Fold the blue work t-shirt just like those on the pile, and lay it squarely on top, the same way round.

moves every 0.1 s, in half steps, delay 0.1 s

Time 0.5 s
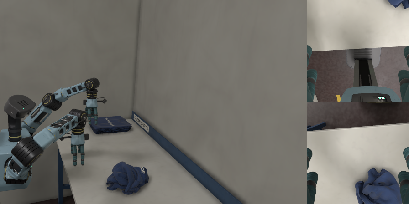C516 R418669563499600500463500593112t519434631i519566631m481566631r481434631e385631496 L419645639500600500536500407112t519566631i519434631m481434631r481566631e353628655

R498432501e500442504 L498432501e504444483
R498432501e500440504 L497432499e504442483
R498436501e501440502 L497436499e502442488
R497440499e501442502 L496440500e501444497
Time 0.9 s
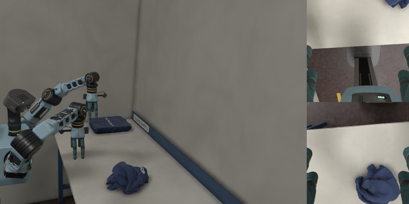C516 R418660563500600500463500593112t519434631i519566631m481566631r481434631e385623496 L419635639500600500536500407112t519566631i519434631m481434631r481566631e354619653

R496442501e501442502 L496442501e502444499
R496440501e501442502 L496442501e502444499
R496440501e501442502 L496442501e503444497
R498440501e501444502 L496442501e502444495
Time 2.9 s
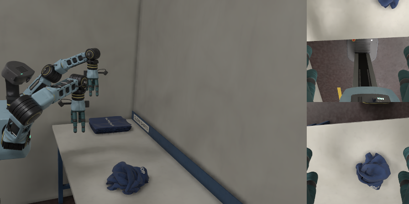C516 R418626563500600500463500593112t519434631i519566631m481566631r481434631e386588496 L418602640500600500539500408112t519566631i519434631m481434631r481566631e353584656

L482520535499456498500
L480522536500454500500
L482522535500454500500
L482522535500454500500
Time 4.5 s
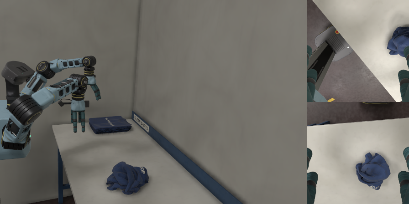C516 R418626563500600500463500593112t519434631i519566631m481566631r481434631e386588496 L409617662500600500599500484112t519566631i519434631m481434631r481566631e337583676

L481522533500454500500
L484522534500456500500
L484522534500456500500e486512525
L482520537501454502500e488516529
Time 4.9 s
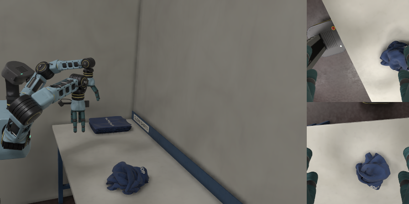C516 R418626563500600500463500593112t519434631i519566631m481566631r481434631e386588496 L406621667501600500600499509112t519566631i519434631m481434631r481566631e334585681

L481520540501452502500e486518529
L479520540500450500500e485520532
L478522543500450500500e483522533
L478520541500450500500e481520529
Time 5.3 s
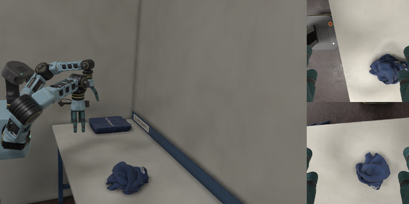C516 R418626563500600500463500593112t519434631i519566631m481566631r481434631e386588496 L404624674500600500594500535112t519566631i519434631m481434631r481566631e331588686

L478520543500450500500
L480520542500450500500e482520524
L480520542500450500500e484524526
L479522540501452502500e484522524
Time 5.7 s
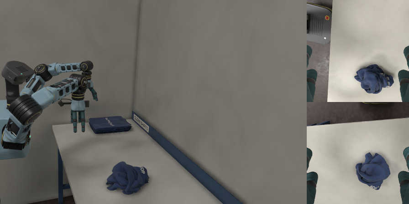C516 R418626563500600500463500593112t519434631i519566631m481566631r481434631e386588496 L401627681501600499580500560112t519566631i519434631m481434631r481566631e327591691

L478522543501452502500e483520522
L478520543501450502500e483520522
L479520540500450500500e484526524
L479520540500450500500
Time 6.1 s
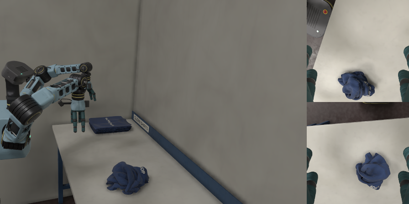C516 R418626563500600500463500593112t519434631i519566631m481566631r481434631e386588496 L398631688500600499561500580112t519566631i519434631m481434631r481566631e324594695

L479522540500450500500
L480520542500450500500e484524519
L480520542502450499500e485528521
L479520540502450499500
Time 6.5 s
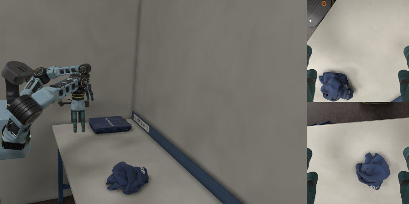C516 R418626563500600500463500593112t519434631i519566631m481566631r481434631e386588496 L395634694500600499536501593112t519566631i519434631m481434631r481566631e321598698

L479522540501450502500
L479522540501450502500
L478522541501452502500
L478520543500452500500e483528517
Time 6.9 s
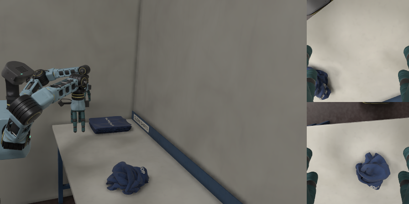C516 R418626563500600500463500593112t519434631i519566631m481566631r481434631e386588496 L392638701500600499509501600112t519566631i519434631m481434631r481566631e318602701

L476520544500450500500
L475520544500450500500
L475520544502450499500
L475520544502450499500
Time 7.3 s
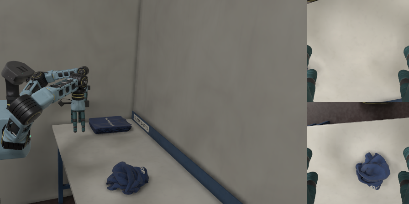C516 R418626563500600500463500593112t519434631i519566631m481566631r481434631e386588496 L388642709500600499481501598112t519566631i519434631m481434631r481566631e315606704

L475518544500450500500e486530514
L475518544501450502500
L475520544501450502500
L475520544501450502500
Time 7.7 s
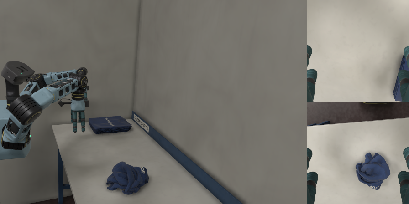C516 R418626563500600500463500593112t519434631i519566631m481566631r481434631e386588496 L385645716500600499455501589112t519566631i519434631m481434631r481566631e312611706

L475520544502450499500
L474520543502450499500
L474520543502450499500
L474520543500450500500
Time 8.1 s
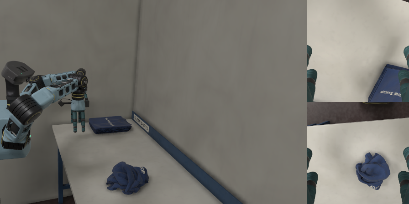C516 R418626563500600500463500593112t519434631i519566631m481566631r481434631e386588496 L381648723500600500432501573112t519566631i519434631m481434631r481566631e309614707

L475520544500450500500
L475520544500450500500
L475520544501452502500
L475518544501452502500
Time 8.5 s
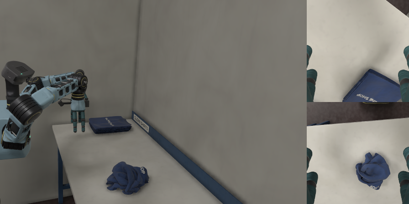C516 R418626563500600500463500593112t519434631i519566631m481566631r481434631e386588496 L377652731501600499414501552112t519566631i519434631m481434631r481566631e307617708

L476518542501454502500
L481512529502466499500
L489506515502480499500
hold
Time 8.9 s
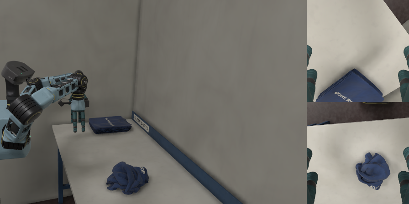C516 R418626563500600500463500593112t519434631i519566631m481566631r481434631e386588496 L374655737500600499405500531112t519566631i519434631m481434631r481566631e306619708

hold
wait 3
L499498496
L498496494
hold
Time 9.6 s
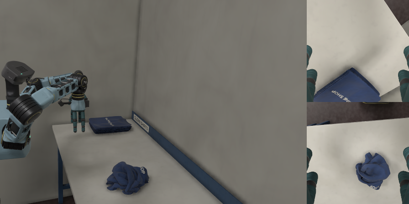C516 R418626563500600500463500593112t519434631i519566631m481566631r481434631e386588496 L373655738500600500404500529112t519566631i519434631m481434631r481566631e305620709

hold
hold
hold
L524518506504500499500
L548538513507498497500
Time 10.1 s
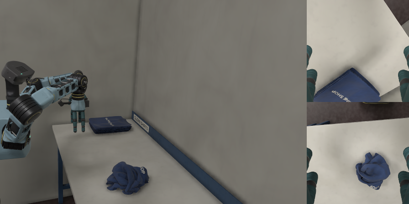C516 R418626563500600500463500593112t519434631i519566631m481566631r481434631e386588496 L373654738500600500404500529112t519566631i519434631m481434631r481566631e305620709

L570554520510498498500e554496500
L579558520512498497500e562500499
L582560522514498497500
L582560522515498494500
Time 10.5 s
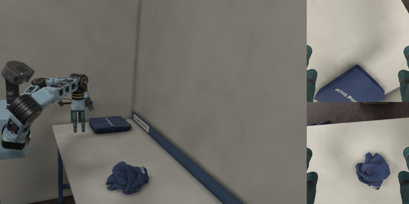C516 R418626563500600500463500593112t519434631i519566631m481566631r481434631e386588496 L384663741500600505404499528112t519566631i519434631m481434631r481566631e312619709

L580562522515498494500e573512495
L582560522515498494500e576518491
L582562522513498495500e583520487
L582562523513498495500
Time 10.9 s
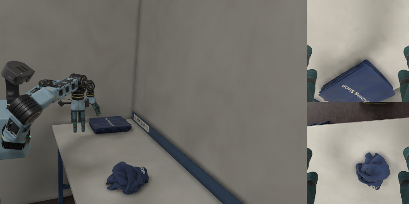C516 R418626563500600500463500593112t519434631i519566631m481566631r481434631e386588496 L397672745502599512403499526112t519566631i519434631m481434631r481566631e324620708

L582562523513500495500
L577558521515500494500
L555542515
hold
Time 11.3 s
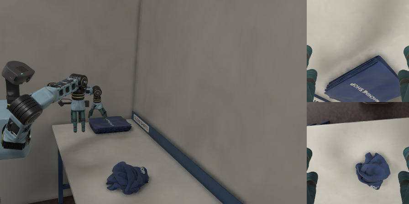C516 R418626563500600500463500593112t519434631i519566631m481566631r481434631e386588496 L410682749504598518403499525112t519566631i519434631m481434631r481566631e338624704

hold
L502500499
hold
hold
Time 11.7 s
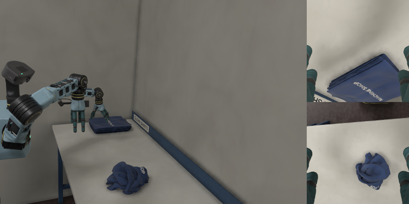C516 R418626563500600500463500593112t519434631i519566631m481566631r481434631e386588495 L413684750505598520403500526112t519566631i519434631m481434631r481566631e342625703

hold
B502497501
B508489503
B517477507
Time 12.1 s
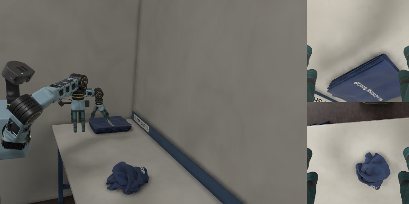C516 R418626563500600500463500593112t519434631i519566631m481566631r481434631e386588495 L413684750505598520403500525112t519566631i519434631m481434631r481566631e343625702

B526465511
B532457513
B535453514
B535452514
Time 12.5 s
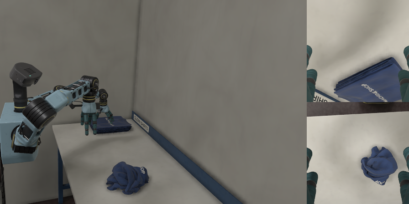C516 R436626556500600500460500592112t519434631i519566631m481566631r481434631e403588488 L424684742504598520403500522112t519566631i519434631m481434631r481566631e354625694

B533456514
B527463511
B520473508
B511485505
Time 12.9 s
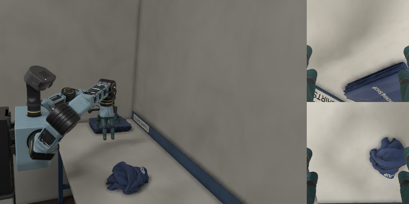C516 R456626548499600500457500590112t519434631i519566631m481566631r481434631e425588480 L437684735503598521402499519112t519566631i519434631m481434631r481566631e368625684

hold
L490500502499500498500
L492500501
hold
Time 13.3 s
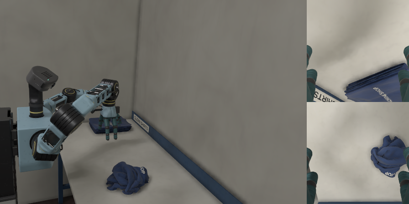C516 R457626548500600500456500590112t519434631i519566631m481566631r481434631e430588478 L437684734504598520402500518112t519566631i519434631m481434631r481566631e371625682

hold
hold
hold
hold
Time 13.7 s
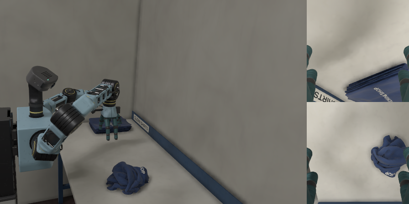C516 R458626548499600500456500590112t519434631i519566631m481566631r481434631e430588479 L438685734504598520402500518112t519566631i519434631m481434631r481566631e371625682

hold
hold
hold
hold
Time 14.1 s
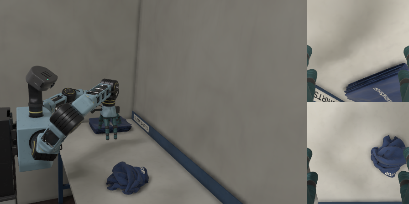C516 R457626548500600500456500590112t519434631i519566631m481566631r481434631e430588478 L438684734504598520402500518112t519566631i519434631m481434631r481566631e371625682

hold
hold
R501500497501504497500
R510504494503510492500
R525508488507522486500
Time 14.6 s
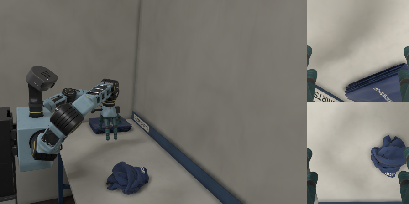C516 R457626548500600500457500590112t519434631i519566631m481566631r481434631e430588478 L438684734504598520402500518112t519566631i519434631m481434631r481566631e371625682

R540512482513534478500
R557514475521548470500e478516461
R570518470528558463500e470522452
R582518468537566457500e466530442
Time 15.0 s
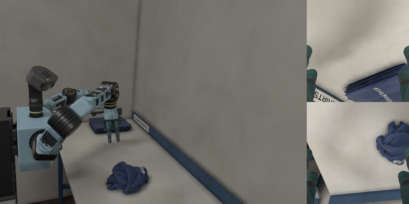C516 R463628547510599505472498596112t519434631i519566631m481566631r481434631e429590474 L438685734504598520402500518112t519566631i519434631m481434631r481566631e371625682

R587516470548572453500e466544436
R587512476562572450500e466558432
R579508493575566451500e469572428
R563500518592554455500e477584432
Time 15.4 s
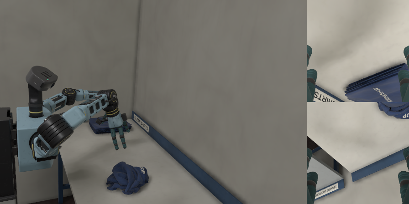C516 R478631542538591519507477597112t519434631i519566631m481566631r481434631e423596465 L438685734504598520402500518112t519566631i519434631m481434631r481566631e371625682

R541482550608538457500e488598438
R525452580618514456500e501606448
R516416595616490452500e520610464
R511386593610470446500e535610480
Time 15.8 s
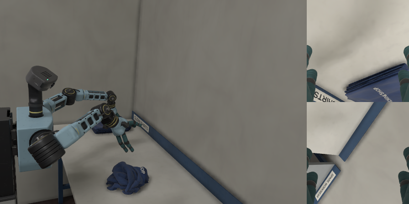C516 R488628548565560547518428567112t519434631i519566631m481566631r481434631e420610454 L438684734504598520402500518112t519566631i519434631m481434631r481566631e371625682

R503378585602458447500e549608494
R485390581591446453500
R455416587580432462500
R420452596564418471500
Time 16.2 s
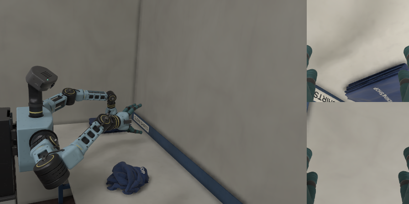C516 R490609563563504578486402516112t519434631i519566631m481566631r481434631e427627452 L438684734504598520402500518112t519566631i519434631m481434631r481566631e371625682

R384494608542406477500e581588552
R354540614518396480500e583576564
R326588616491390482500e581562574
R310638607465388482500e579550585
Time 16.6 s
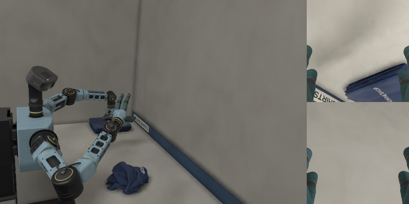C516 R475604579520472594475406477112t519434631i519566631m481566631r481434631e439641459 L438684734504598520402500518112t519566631i519434631m481434631r481566631e371625682

R310680590440392479500e576538588
R322716566420402476500e571526592
R348740541402416470500e567514598
R382750512392432461500e560504597
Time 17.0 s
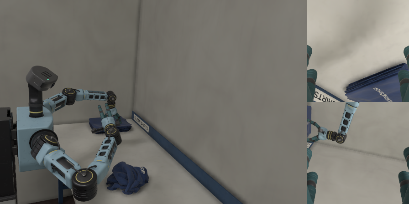C516 R444628595461495592477404485112t519434631i519566631m481566631r481434631e450648471 L438685734504598520402500518112t519566631i519434631m481434631r481566631e371625682

R422748488387450452500e553494595
R463734467387466443500e546488594
R501710452393480437500e539482588
R533678446402492431500e534476586
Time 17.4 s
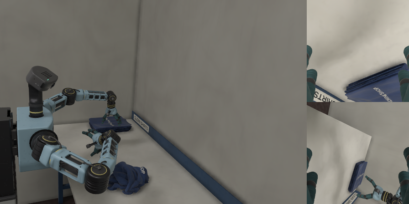C516 R428669596440552561454415528112t519434631i519566631m481566631r481434631e459649486 L438684734504598520402500518112t519566631i519434631m481434631r481566631e371625682

R554646446415502431500e527476580
R568612449429508429500e521478569
R572582454442510435500
R569556462455510440500
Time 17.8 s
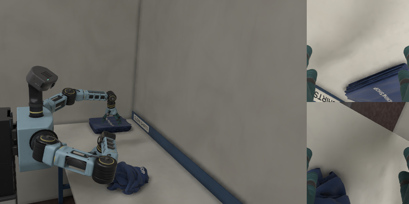C516 R435697587466591523430459559112t519434631i519566631m481566631r481434631e463646498 L438685734504598520402500518112t519566631i519434631m481434631r481566631e371625682

R559538470466510451500
R545522478476508462500
R528512485486506475500
R514504492
